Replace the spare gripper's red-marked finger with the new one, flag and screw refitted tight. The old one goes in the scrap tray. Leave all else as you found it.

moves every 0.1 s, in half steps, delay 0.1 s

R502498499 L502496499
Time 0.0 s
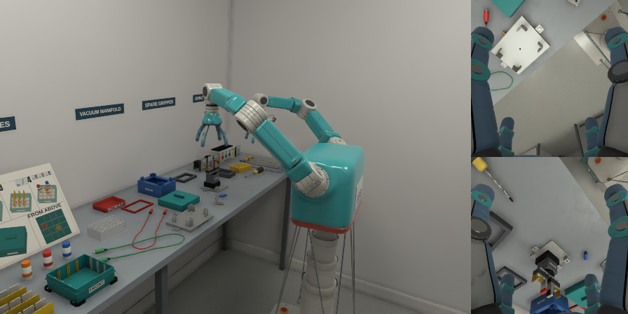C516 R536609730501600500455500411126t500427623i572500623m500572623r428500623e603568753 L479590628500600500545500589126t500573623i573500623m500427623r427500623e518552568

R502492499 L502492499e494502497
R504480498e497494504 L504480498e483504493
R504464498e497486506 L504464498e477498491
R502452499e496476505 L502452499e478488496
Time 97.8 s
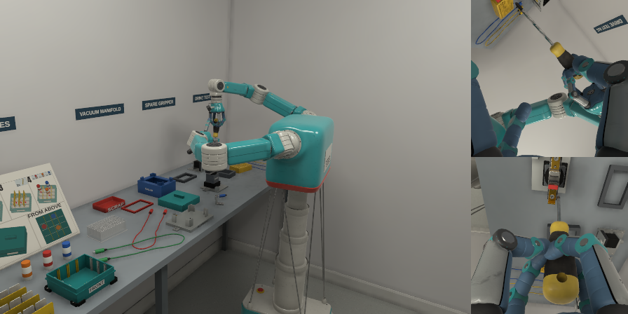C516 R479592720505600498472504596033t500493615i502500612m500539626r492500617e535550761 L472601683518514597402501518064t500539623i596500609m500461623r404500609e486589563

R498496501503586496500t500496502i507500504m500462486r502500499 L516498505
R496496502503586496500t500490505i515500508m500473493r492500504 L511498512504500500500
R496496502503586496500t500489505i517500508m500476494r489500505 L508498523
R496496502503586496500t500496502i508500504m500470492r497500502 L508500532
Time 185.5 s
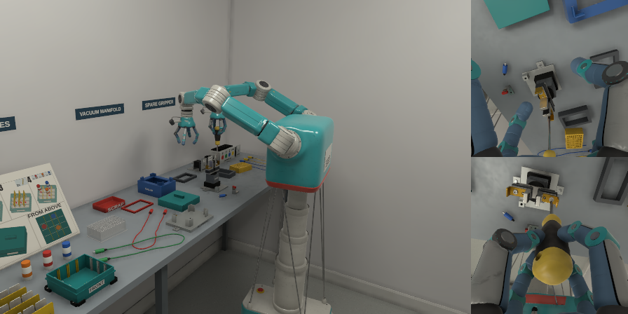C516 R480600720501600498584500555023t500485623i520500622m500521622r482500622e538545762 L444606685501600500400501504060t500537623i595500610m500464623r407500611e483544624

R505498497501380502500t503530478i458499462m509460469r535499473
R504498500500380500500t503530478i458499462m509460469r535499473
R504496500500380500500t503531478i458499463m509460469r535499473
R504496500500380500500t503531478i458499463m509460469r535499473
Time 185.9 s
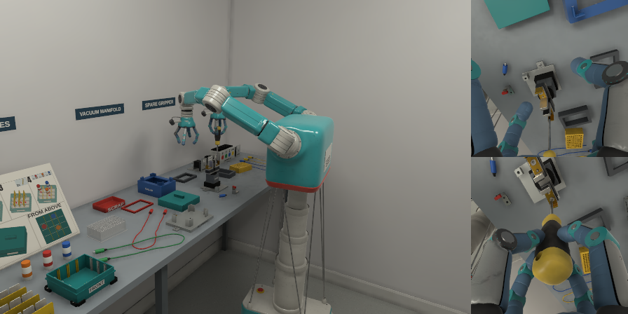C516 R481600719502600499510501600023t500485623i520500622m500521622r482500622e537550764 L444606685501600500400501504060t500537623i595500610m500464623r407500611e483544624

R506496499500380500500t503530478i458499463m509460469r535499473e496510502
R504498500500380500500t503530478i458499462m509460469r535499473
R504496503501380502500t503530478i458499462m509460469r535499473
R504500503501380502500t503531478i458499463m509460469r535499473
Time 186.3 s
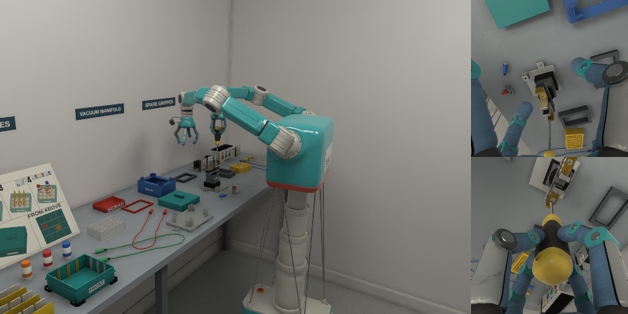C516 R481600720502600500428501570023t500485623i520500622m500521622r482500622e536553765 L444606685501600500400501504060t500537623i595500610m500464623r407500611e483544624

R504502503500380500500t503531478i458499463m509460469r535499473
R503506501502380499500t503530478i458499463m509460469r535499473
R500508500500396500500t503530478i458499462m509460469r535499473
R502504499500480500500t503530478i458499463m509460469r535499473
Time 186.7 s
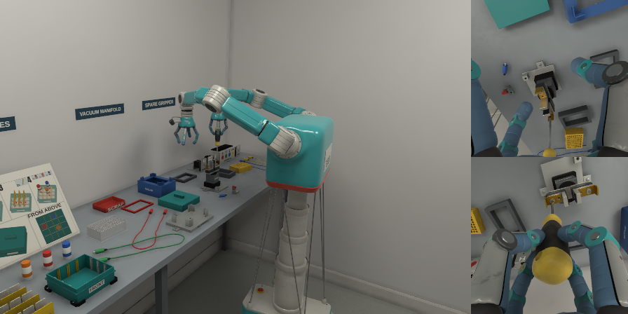C516 R481601720501600502401501489023t500485623i520500622m500521622r482500622e535557766 L444606685501600500400501504060t500537623i595500610m500464623r407500611e483544624

R504502498500568500500t503530478i458499463m509460469r535499473
R503502496500612500500t503530478i458499463m509460469r535499473e504482495
R501502497500622500500t503530478i458499463m509460469r535499473
R501500497500624500500t503530478i458499463m509461469r535499473
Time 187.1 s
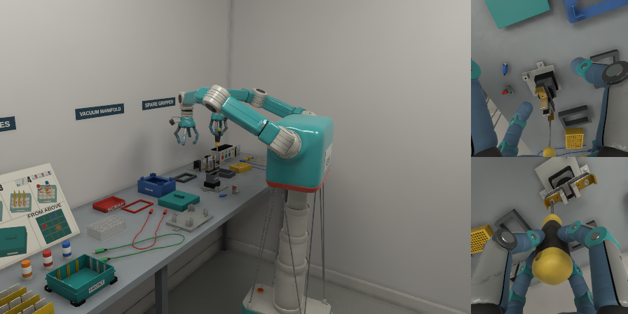C516 R481602720501600501406501535023t500485623i520500622m500521622r482500622e535556766 L444606685501600500400501504060t500537623i595500610m500464623r407500611e483544624

R501500497499622498500t503530478i458499463m509460469r535499473
R499500498499622498500t503530478i458499463m509460469r535499473
R499500498500622500500t503530478i458499463m509460469r535499473
R499500498500622500500t503530478i458499463m509460469r535499473
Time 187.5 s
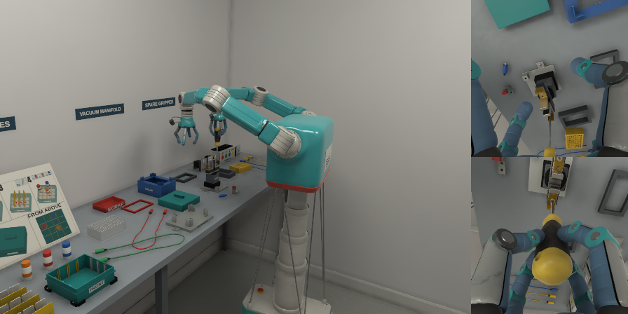C516 R481602719502600500469501595023t500485623i520500622m500521622r482500622e535553765 L444606685501600500400501504060t500537623i595500610m500464623r407500611e483544624

R500500500499622498500t503530478i458499463m509460469r535499473e508478494
R500500500499622498500t503530478i458499463m509460469r535499473
R500500500500622500500t503530478i458499463m509460469r535499473
R500500500500620500500t503530478i458499463m509460469r535499473
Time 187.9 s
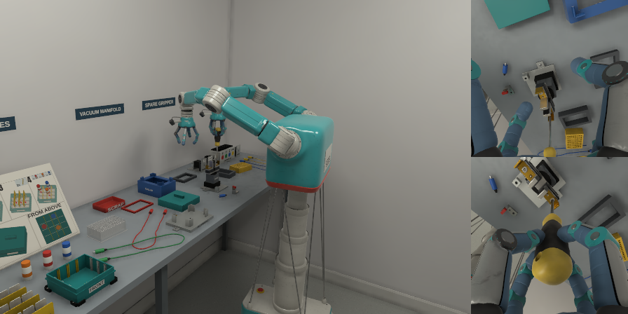C516 R480602719501600498555501584023t500485623i520500622m500521622r482500622e537549764 L444606685501600500400501504060t500537623i595500610m500464623r407500611e483544625

R500500500500620500500t503530478i458499463m509460469r535499473
R501500502500620500500t503530478i458499463m509460469r535499473
R501500502499620498500t503530478i458499463m509460469r535499473
R502500504499622498500t503530478i458499463m509460469r535499473e509474486
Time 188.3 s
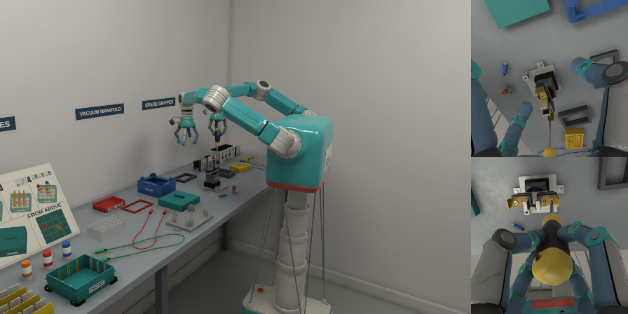C516 R480602720499600499600501510023t500485623i520500622m500521622r482500622e539545763 L444606685501600500400501504060t500537623i595500610m500464623r407500611e483544625

R501500502500622500500t503530478i458499463m509460469r535499473
R503500501500620500500t503530478i458499463m509460469r535499473
R503500501500620500500t503530478i458499463m509460469r535499473
R504502503500620500500t503530478i458499463m509460469r535499473
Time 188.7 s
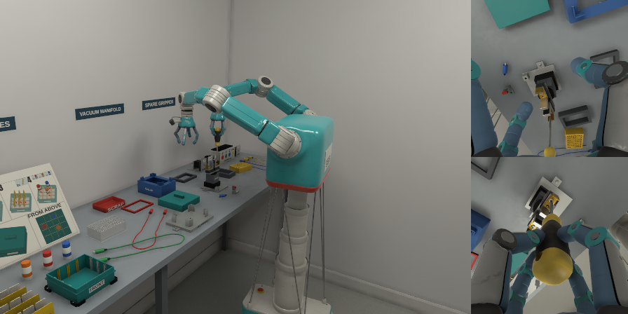C516 R480602720499600500570501428023t500485623i520500622m500521622r482500622e541539760 L444606685501600500400501504060t500537623i595500610m500464623r407500611e483544625

R504502500500620500500t503530478i458499463m509460469r535499473
R504500500500620500500t503530478i458499463m509460469r535499473e512474471
R504500500500612500500t503530478i458499463m509460469r535499473
R503500501500570500500t503530478i458499463m509460469r535499473
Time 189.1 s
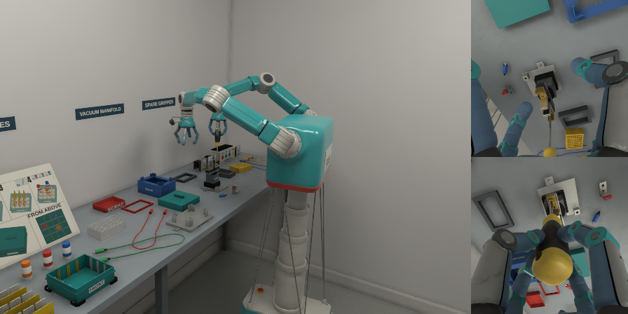C516 R480602721499600501488501401023t500485623i520500622m500521622r482500622e543534755 L444606685501600500400501504060t500537623i595500610m500464623r407500611e483544625

R503500501500526500500t503530478i458499463m509460469r535499473
Rt503530478i458499463m509460469r535499473
R502500499t503530478i458499463m509460469r535499473
R502500499500490500500t503530478i458499463m509461469r535499473
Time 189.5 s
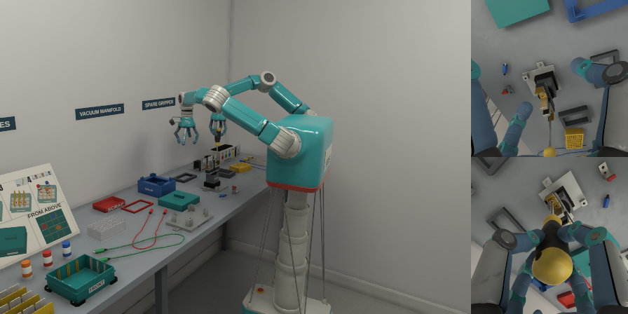C516 R481602721499600501467501406023t500485623i520500622m500521622r482500622e544532752 L444606685501600500400501504060t500537623i595500610m500464623r407500611e483544625

R501492497500448500500t503530478i458499463m509461469r535499473
R499486498500404500500t503530478i458499463m509460469r535499473
R497486499500384500500t503531477i458499462m509460469r535499473
R499492498500380500500t503531477i458499462m509460468r535499473
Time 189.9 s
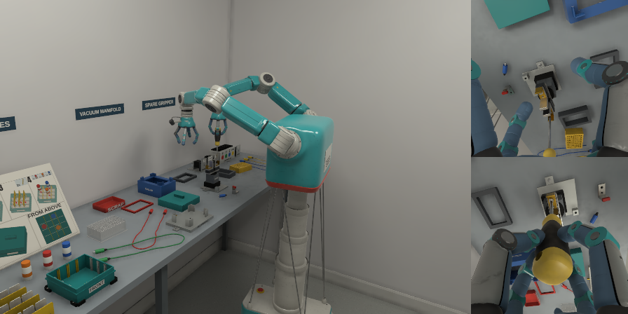C516 R480601721499600500514501401023t500485623i520500622m500521622r482500622e543534755 L444606685501600500400501504060t500537623i595500610m500464623r407500611e483544624

R501494497500380500500t503530478i458499463m509460469r535499473
R501496497500380500500t503530478i458499463m509460469r535499473
R501496497501380502500t503530478i458499462m509460469r535499473e492520515
R503496496499380503500t503531477i458499462m509460468r535499473
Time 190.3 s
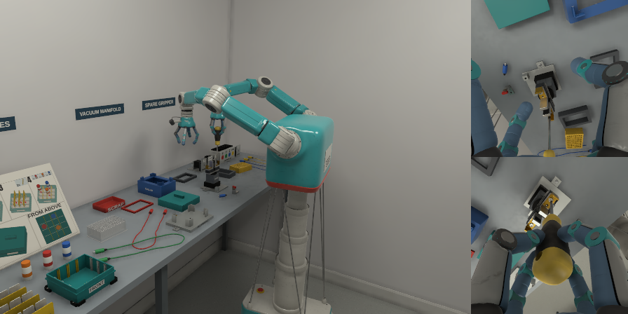C516 R480600720499600499586500449023t500485623i520500622m500521622r482500622e541540760 L444606685501600500400501504060t500537623i595500610m500464623r407500611e483544624

R503496494500380500500t503531478i458499463m509460469r535499473
R503498496500382500500t503530478i458499463m509460469r535499473
R503498496500380500500t503530478i458499462m509460469r535499473
R504496498500380500500t503530478i458499462m509460469r535499473
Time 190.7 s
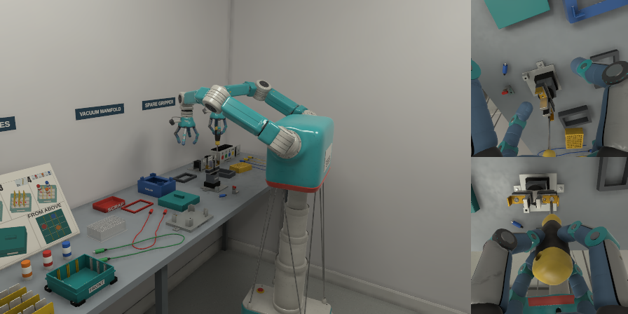C516 R480600719500600498594501535023t500485623i520500622m500521622r482500622e539545762 L444606685501600500400501504060t500537623i595500610m500464623r407500611e483544624

R505496497500380500500t503531478i458499463m509460469r535499473e493516504
R505496497501380502500t503531478i458499463m509460469r535499473
R505496497501380502500t503530478i458499462m509460469r535499473
R506498499500380500500t503530478i458499462m509460469r535499473
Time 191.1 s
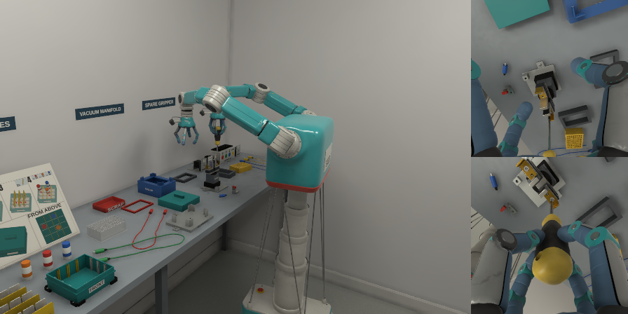C516 R480600719501600499531501595023t500485623i520500622m500521622r482500622e537549764 L444606685501600500400501504060t500537623i595500610m500464623r407500611e483544624

R505498502500380500500t503530478i458499463m509460469r535499474
R505498502500380500500t503531478i458499463m509460469r535499474
R504496500500380500500t503531477i458499462m509460469r535499473
R503496501501380502500t503531478i457499462m509460469r535499473e496510502
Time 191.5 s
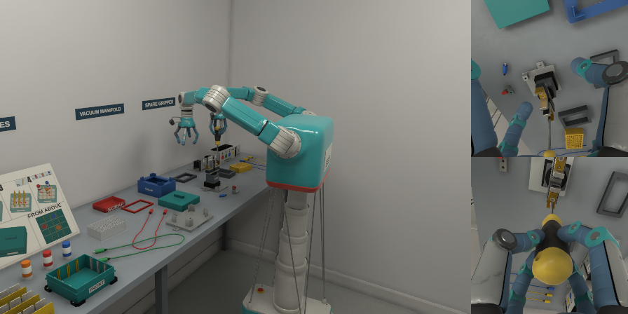C516 R481600719502600500446501584023t500485623i520500622m500521622r481500622e536553765 L444606685501600500400501504060t500537623i595500610m500464623r407500611e483544624

R504498503501380502500t503530478i457499462m509460469r535499473
R504502503500380500500t503530478i458499463m509460469r535499473
R501506502500380500500t503531477i458499463m509460469r535499473
R501508502500396500500t503531477i458499463m509460469r535499473
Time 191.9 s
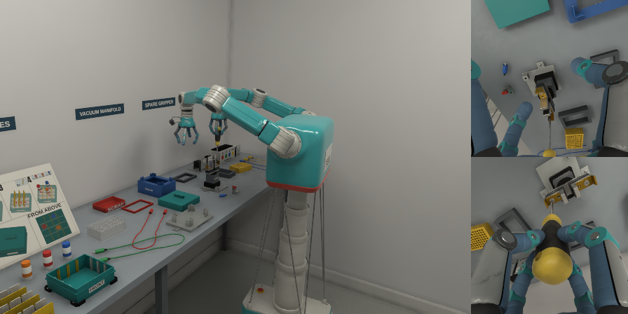C516 R481601720501600501401501510023t500485623i520500622m500521622r481500622e535556766 L444606685501600500400501504060t500537623i595500610m500464623r407500611e483544624

R502506499502480499500t503530478i458499463m509460469r535499473
R504502498502568499500t503530478i458499463m509460469r535499473
R503502496500612500500t503530478i458499463m509460469r535499473e505482497
R501502497500622500500t503531477i458499463m509461469r535499473
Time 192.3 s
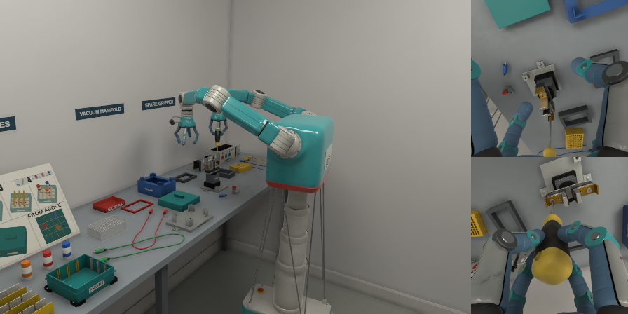C516 R481602720501600501401501513023t500485623i520500622m500521622r481500622e534558766 L444606685501600500400501504060t500537623i595500610m500464623r407500611e483544624

R501500497500624500500t503531477i458499463m509460469r535499473
R501500497500622500500t503530478i458499463m509460469r535499473
R501500497500622500500t503530478i458499463m509460469r535499473
R499500498500624500500t503530478i458499463m509460469r535499473
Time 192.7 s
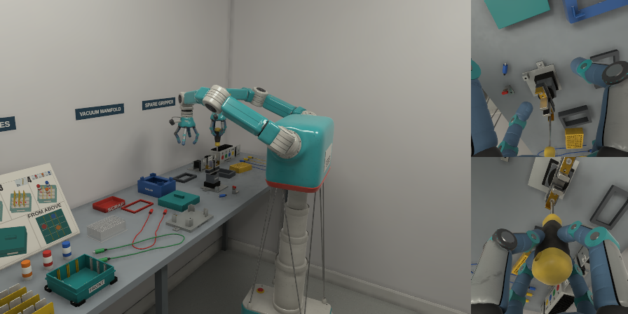C516 R481602719501600500448501585023t500485623i520500622m500521622r481500622e535554766 L444606685501600500400501504060t500537623i595500610m500464623r407500611e483544624

R499500498499624498500t503531478i458499464m509460469r535499473
R500500500499622498500t503531478i458499464m509460469r535499473e506480495
R500500500500622500500t503530478i458499463m509460469r535499473
R500500500500622500500t503530478i458499463m509460469r535499473
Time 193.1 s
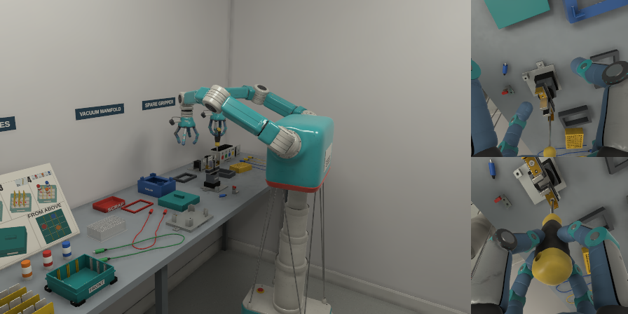C516 R480602719501600499535501594023t500485623i520500622m500521622r481500622e536551764 L444606685501600500400501504060t500537623i595500610m500464623r407500611e483544624

R500500500500620500500t503530478i458499463m509460469r535499473
R498500501500620500500t503531478i458499464m509460469r535499473
R500500500499620498500t503530478i458499463m509460469r535499473
R501500502499614498500t503530478i458499463m509460469r535499473e509478491
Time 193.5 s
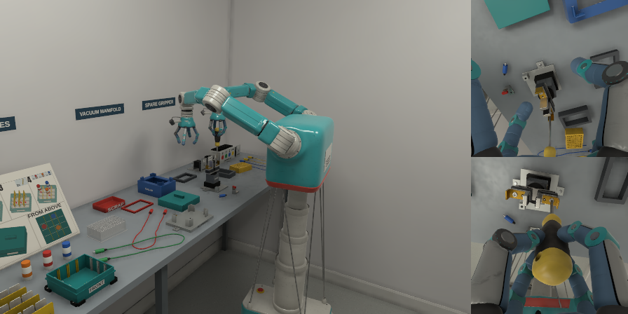C516 R480602719500600499595501532023t500485623i520500622m500521622r481500622e538547763 L444606685501600500400501504060t500537623i595500610m500464623r407500611e483544625

R501500502500572500500t503530478i458499463m509460469r535499473
R503500501500526500500t503530478i458499463m509460469r535499473
Rt503530478i458499464m509460469r535499473
R502500499t503530478i458499463m509460469r535499473
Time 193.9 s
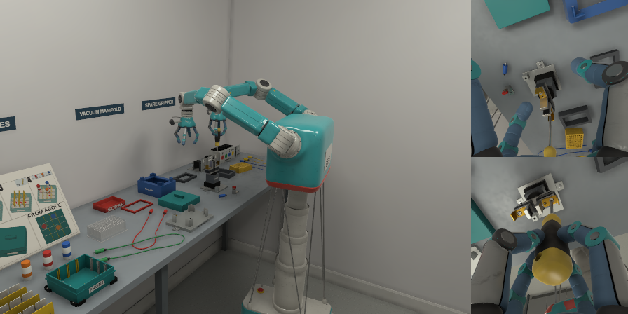C516 R480602720499600499599501489023t500485623i520500622m500521622r481500622e539543762 L444606685501600500400501504060t500537623i595500610m500464623r407500611e483544624

R502500499500506500500t503530478i458499463m509460469r535499473
R502500499500548500500t503530478i458499463m509460469r535499473
R503500501500594500500t503530478i458499463m509460469r535499473
R503502501500614500500t503531478i458499463m509460469r535499473
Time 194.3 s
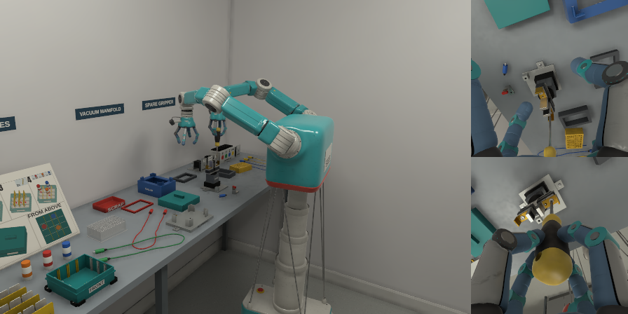C516 R480602720499600499594501465023t500485623i520500622m500521622r481500622e539543762 L444606685501600500400501504060t500537623i595500610m500464623r407500611e483544624

R504502503500610500500t503531478i458499463m509460469r535499473
R503500501500570500500t503530478i458499463m509460469r535499473
R502500499500526500500t503530478i458499463m509460469r535499473
R502500499t503530478i458499463m509460469r535499473
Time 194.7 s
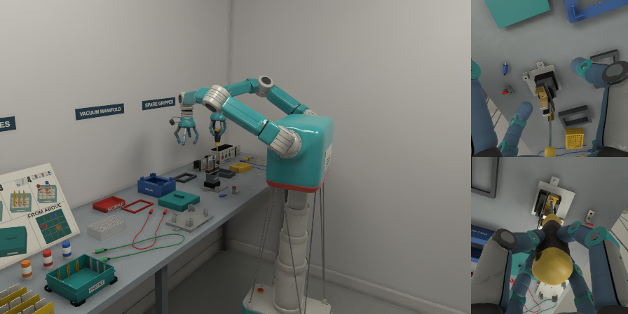C516 R480602720498600500554501416023t500485623i520500622m500521622r481500622e541539759 L444606685501600500400501504060t500537623i595500610m500464623r407500611e483544624

R502500499500500500500t503531478i458499464m509460469r535499473
R502500499500508500500t503531478i458499464m509460469r535499473
R504502498500548500500t503530478i458499463m509460469r535499473e504488486
R504502500500592500500t503530478i458499463m509460469r535499473
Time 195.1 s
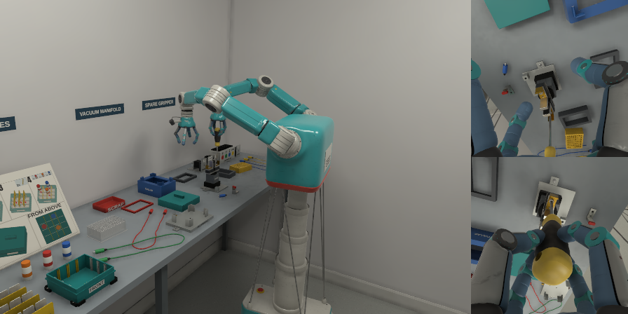C516 R480602721498600500547501412023t500485623i520500622m500521622r481500622e541538759 L444606685501600500400501504060t500537623i595500610m500464623r407500611e483544625

R504502500500614500500t503530478i458499463m509460469r535499473
R504502500498612501500t503531477i458499463m509461469r535499473
R503502501500572500500t503531478i458499464m509461469r535499473
Rt503530478i458499464m509460469r535499473
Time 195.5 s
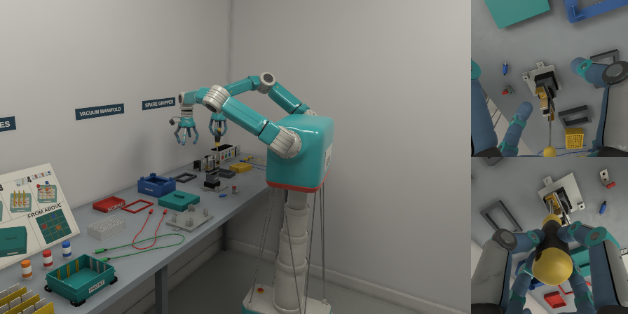C516 R481602721499600501473501404023t500485623i520500622m500521622r481500622e543534755 L444606685501600500400501504060t500537623i595500610m500464623r407500611e483544625

R502502499500504500500t503530478i458499464m509460469r535499473
Rt503531478i458499464m509460469r535499473
Rt503531478i458499464m509461469r535499473
R500500500500492500500t503530478i458499463m509460469r535499473
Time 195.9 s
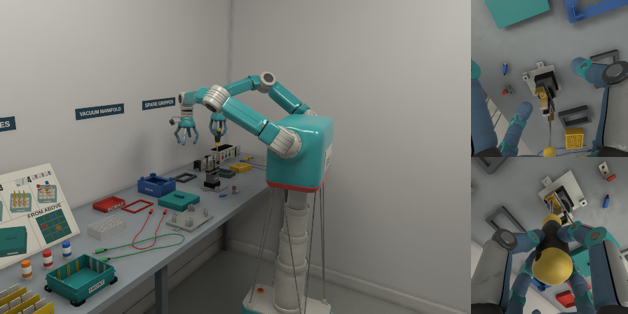C516 R481602721499600501468501405023t500485623i520500622m500521622r481500622e543533754 L444606685501600500400501504060t500537623i595500610m500464623r407500611e483544624

R500492500500452500500t503530478i458499463m509460469r535499473
R500486500500406500500t503530478i458499463m509460469r535499473
R499486498500384500500t503531478i458499463m509460469r535499473
R499492498500380500500t503531478i458499463m509460469r535499473e490520516
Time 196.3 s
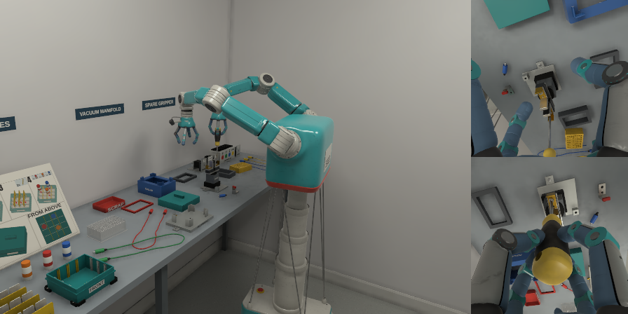C516 R480601721499600500514500401023t500485623i520500622m500521622r481500622e543535756 L444606685501600500400501504060t500537623i595500610m500464623r407500611e483544624

R500496496500380500500t503531478i458499463m509460469r535499473
R500496496501380502500t503530478i458499463m509460469r535499473
R501496497501380502500t503531478i458499463m509460469r535499473
R503496496500380500500t503531478i458499463m509460469r535499473
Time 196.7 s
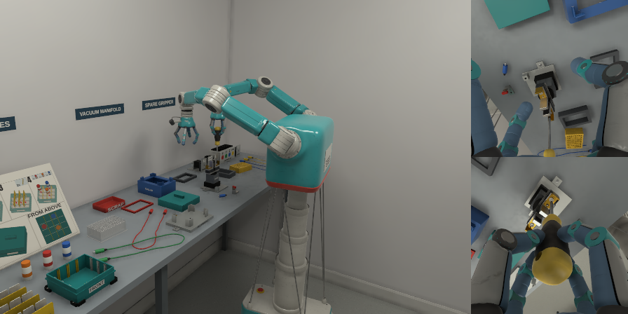C516 R480600720499600499586501449023t500485623i520500622m500521622r481500622e541540760 L444606685501600500400501504060t500537623i595500610m500464623r407500611e483544624

R503496496500382500500t503531478i458499463m509460469r535499473
R503496496501390502500t503531478i458499463m509460469r535499473
R504496498501430502500t503531478i458499463m509460469r535499473
R504498498500474500500t503531478i458499463m509460469r535499473
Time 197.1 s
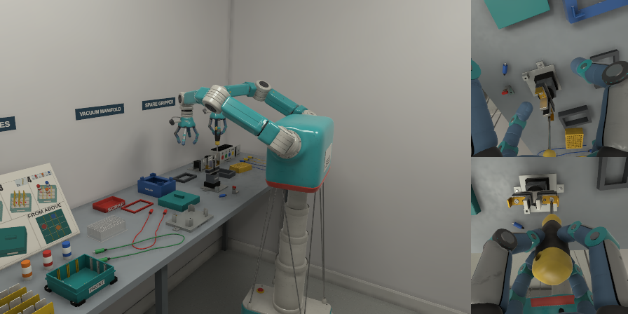C516 R480600719500600498596501528023t500485623i520500622m500521622r481500622e538545763 L444606685501600500400501504060t500537623i595500610m500464623r407500611e483544624

Rt503531478i458499463m509460469r535499473
R502496499500500500500t503531478i458499463m509460469r535499473
R502496499t503531478i458499463m509460469r535499473
Rt503531478i458499463m509460469r535499473
R501496497t503531478i458499463m509460469r535499473
Rt503531477i458499463m509460469r535499472
